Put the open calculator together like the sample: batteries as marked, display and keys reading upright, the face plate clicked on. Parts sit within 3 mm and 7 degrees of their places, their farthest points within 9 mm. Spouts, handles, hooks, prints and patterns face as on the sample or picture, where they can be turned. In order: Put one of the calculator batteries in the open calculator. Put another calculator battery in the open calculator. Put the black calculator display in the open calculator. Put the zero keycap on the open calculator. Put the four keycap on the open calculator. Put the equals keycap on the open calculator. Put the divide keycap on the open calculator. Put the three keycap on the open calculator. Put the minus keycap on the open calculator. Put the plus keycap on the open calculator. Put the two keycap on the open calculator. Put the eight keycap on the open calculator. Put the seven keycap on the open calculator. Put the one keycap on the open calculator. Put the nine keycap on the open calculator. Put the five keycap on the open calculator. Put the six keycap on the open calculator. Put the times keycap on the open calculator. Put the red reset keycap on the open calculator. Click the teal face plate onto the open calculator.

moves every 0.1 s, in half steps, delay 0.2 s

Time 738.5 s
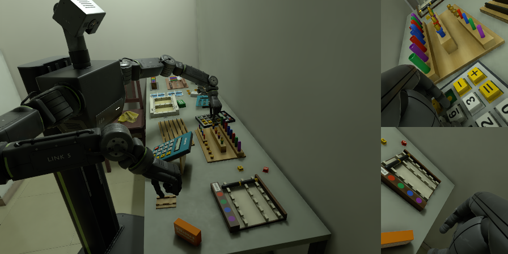C527 R480602366500600500598500518014t513521605i513558606m506536562r492533555l482533550e385556340 L522645575492600498469500595013t513479604i513444605m505463555r492465549l482466545e456567583

Li500499500m500499503r500500502l501502503
Lm500500502
Lm500500502r500500502
Ll500500501
L496492489t500503501i500498500m500500502r500500502
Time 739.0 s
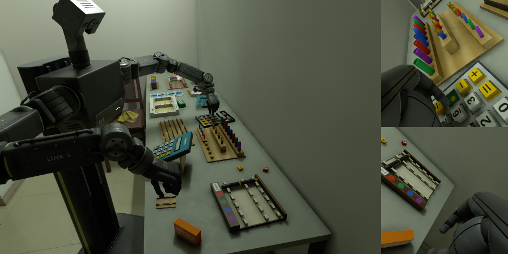C527 R480602366500600500598500518014t513521605i513558606m506536562r492533555l482533550e385556340 L521642576500600500467500595013t513479604i513443605m505463560r492465552l482468548e452565586

L492480463
L488466433l500499501
L485452404r500501501
L483444385
L482442376500502500500
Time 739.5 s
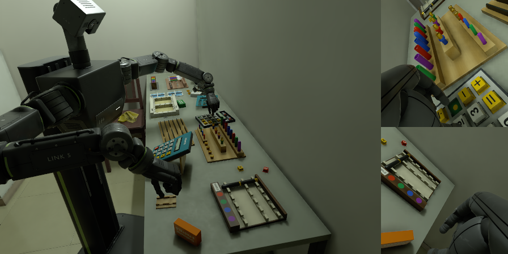C527 R480602366500600500598500518014t513521605i513558606m506536562r492533555l482533550e385556340 L520639569500600500467500595017t513482605i513441605m505463562r492465555l482468549e447563588

L487448373
L494458369498502501500
L502472366
L512484363
L517492364
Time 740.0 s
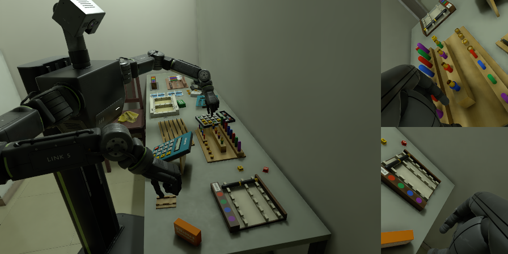C527 R479602366500600500598500518014t513521605i513558606m506536562r492533555l482533550e385556340 L518628543500600501468499595017t513482605i513441605m505463562r492466555l482467550e447562589

L522496364
L522498364499502498500e582500447
L522498364e584494438
L522500364
L524502365
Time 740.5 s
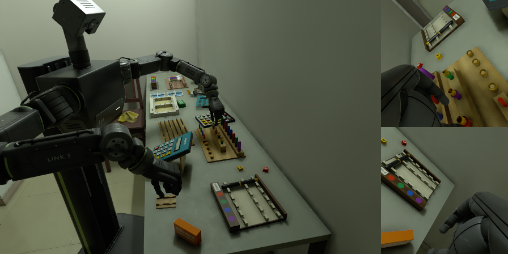C527 R480602366500600500598500518014t513521605i513558606m506536562r492533555l482533550e385556340 L522627511500600501469499595017t513482605i513441605m505463562r492466555l482467550e463562579

L528508367497502499500
L535518370e581506401
L542530375
L549544383
L553550389
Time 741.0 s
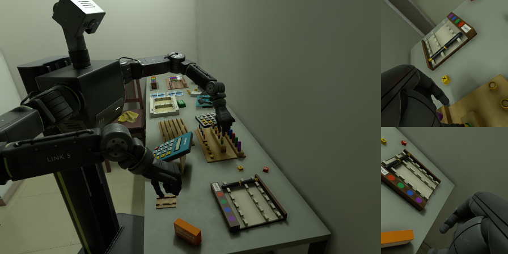C527 R479602366500600500598500518014t513521605i513558606m506536562r492533555l482533550e385556340 L529630483500600500470500595017t513482605i513441605m505463562r492466555l482467550e480562560

L555554397
L549556410499502498500
L538556431
L525548455
hold
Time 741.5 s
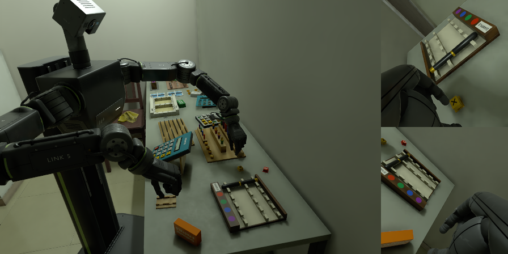C527 R480602366500600500598500518014t513521605i513558606m506536562r492533555l482533550e385556340 L539640462499600500471500596017t513482605i513441605m505463562r492466555l482467550e489572536

L504512495
hold
hold
hold
hold
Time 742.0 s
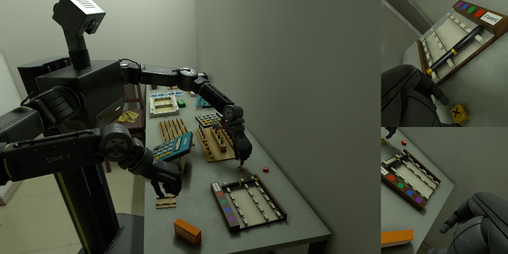C527 R479602366500600500598500518014t513521605i513558606m506536562r492533555l482533550e385556340 L542645458500600500471500596017t513482605i513441605m505463562r492466555l482467550e489575532

hold
hold
L499498505
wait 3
L502514492
L504528484
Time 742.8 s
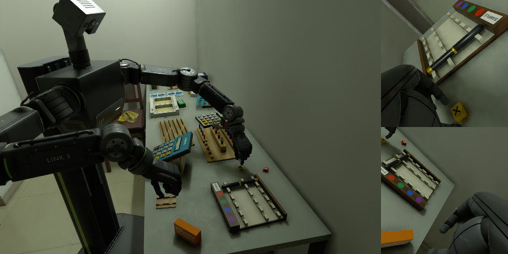C527 R479602366500600500598500518014t513521605i513558606m506536562r492533555l482533550e385556340 L542645458500600500471500596017t513482605i513441605m505463562r492466555l482467550e489575532

L503534482
L501530490t500495500i500503500
L499520498t500493500i500505500
L499510503
Lt500494500i500505500
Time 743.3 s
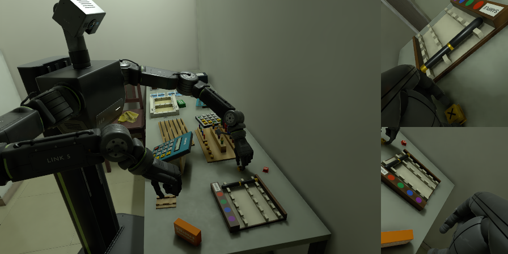C527 R480602366500600500598500518014t513521605i513558606m506536562r492533555l482533550e385556340 L543651456500600500471500596013t513478605i513443605m505463562r492466555l482467550e489580528

Lt500494500i500505500
L497500502t500498499i500502499
Lt500494498i501506498m500500499r500500499l500500499
Lt500493498m500500497r500500497l500500498
hold
Li500506498m500500497l501500498
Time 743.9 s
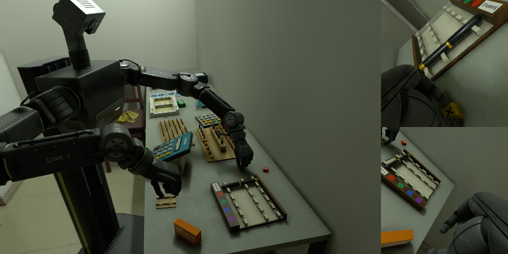C527 R479602366500600500598500518014t513521605i513558606m506536562r492533555l482533550e385556340 L542651456500600500471500596007t513474605i513446605m505463561r492466554l482467549e489580528

Lm500500497r500500498l501499498
Lr500500498
hold
Lt501493498i501506499m500500498r500499498l500499499
hold
hold
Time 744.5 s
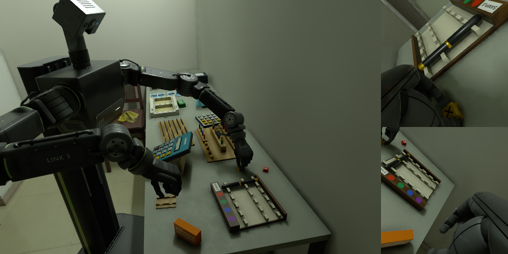C527 R479602366500600500598500518014t513521605i513558606m506536562r492533555l482533550e385556340 L542651456500600500471500596007t513474605i513446605m506463557r492466551l482466546e489580528

L487474510e506474515
L476450521
L453430542501500502500
L430428562
L416430578500500504500
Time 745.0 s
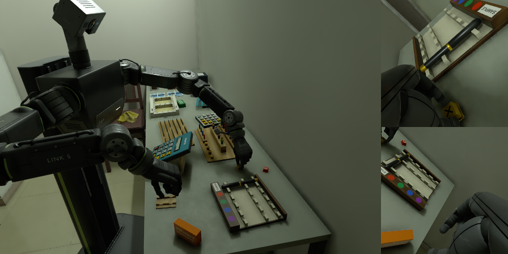C527 R480602366500600500598500518014t513521605i513558606m506536562r492533555l482533550e385556340 L540647458500600500471500596007t513474605i513445605m506463556r492465550l482465545e489574534

L410432584499498505500
L413436589e451450613
L420440596e442458609
L440454610499500505500e432476605
L460466624e427492597
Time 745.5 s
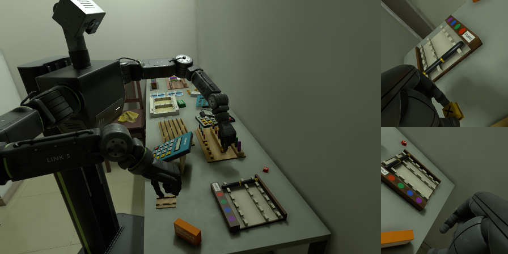C527 R479602366500600500598500518014t513521605i513558606m506536562r492533555l482533550e385556340 L522631476499600499470500595007t513474605i513445605m506463556r492465550l482465545e481561558

L484480633499500505500e427500585
L498490638500500504500
L508496639500500504500
L513500639500500504500
L513500639
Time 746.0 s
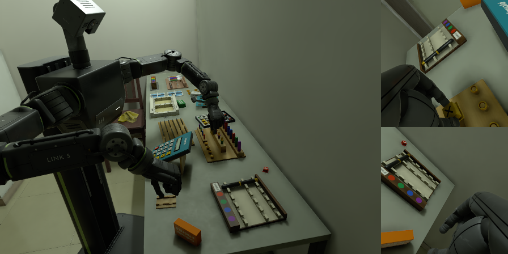C527 R479602366500600500598500518014t513521605i513558606m506536562r492533555l482533550e385556340 L518627500496600498469501595007t513474605i513445605m506463556r492465550l482465545e466561577

L513498639499498503500
L513498639499498503500
L514500638
L513500636500500504500
L513500636
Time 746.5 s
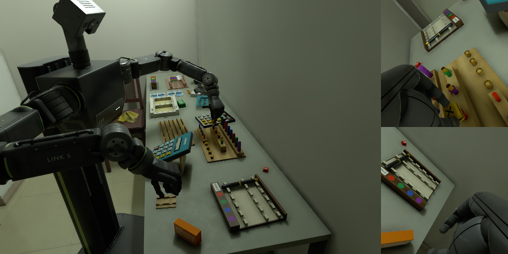C527 R479602366500600500598500518014t513521605i513558606m506536562r492533555l482533550e385556340 L521627529494600497469501595007t513474605i513445605m506463556r492465550l482465545e455562585

L513504636499498503500
L511512633499498503500e508500498
L507538610
L505564583502498503500
L502580550
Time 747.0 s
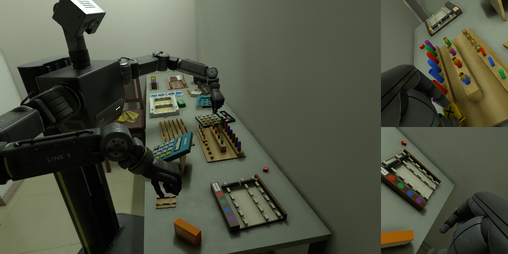C527 R479602366500600500598500518014t513521605i513558606m506536562r492533555l482533550e385556340 L524628558491600496468501595007t513474605i513445605m506463556r492465550l482465545e454563585

L499578526
L497554511501500502500
hold
hold
hold
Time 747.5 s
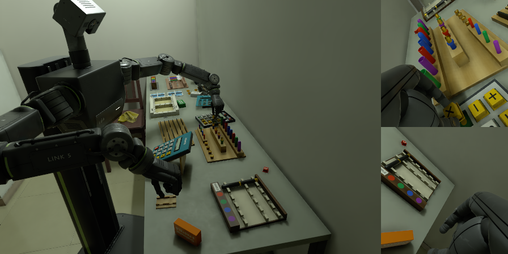C527 R480602366500600500598500518014t513521605i513558606m506536562r492533555l482533550e385556340 L525643567489599496467500594007t513474605i513445605m506463556r492465550l482465545e459568581

hold
hold
L499498498
L500498496
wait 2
Lt500495498i501507498
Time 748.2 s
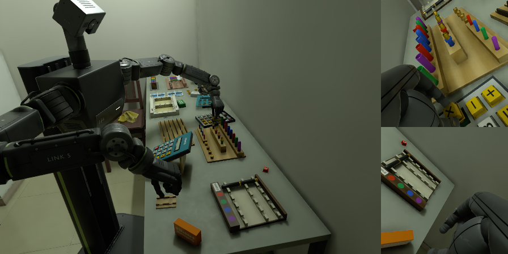C527 R480602366500600500598500518014t513521605i513558606m506536562r492533555l482533550e385556340 L525643567489599496467500595007t513474605i513445605m506463556r492465550l482465545e459568581

hold
hold
hold
L497510499500498500500
L497520499
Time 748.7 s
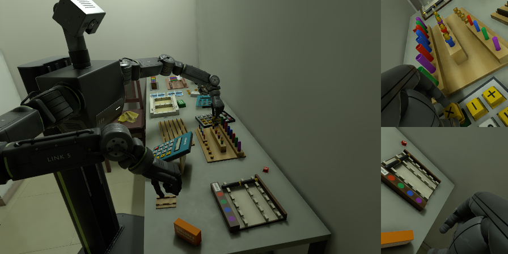C527 R480602366500600500598500518014t513521605i513558606m506536562r492533555l482533550e385556340 L525643567489599496467500595007t513474604i513446605m506463556r492465550l482465545e459568581

L497526499
L500522500t500495499i500505499
L501516502t500498500i500502500
L503510501t500501500i500499500
Lt500501500i500499500
